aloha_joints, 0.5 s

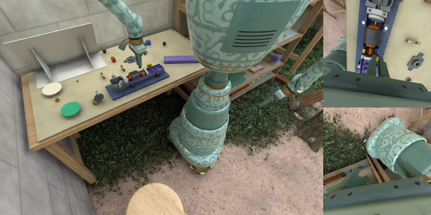R joints -32 41 -36 61 -53 26 -117, -23 -343 644, 11 44 -89, -53 78 32, 110. L joints 36 96 -110 130 34 -43 21, 93 415 878, 1 0 -100, 87 50 1, 7. Torso joints 453. Base. Camera -665 310 1408, 64 -1 -77, -3 -100 -1
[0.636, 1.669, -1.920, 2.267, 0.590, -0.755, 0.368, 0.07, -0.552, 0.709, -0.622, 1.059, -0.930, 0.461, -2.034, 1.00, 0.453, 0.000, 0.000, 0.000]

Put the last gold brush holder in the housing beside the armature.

[0.628, 1.648, -1.935, 2.246, 0.552, -0.742, 0.405, 0.00, -0.552, 0.710, -0.623, 1.059, -0.930, 0.461, -2.034, 1.00, 0.453, 0.000, 0.000, 0.000]
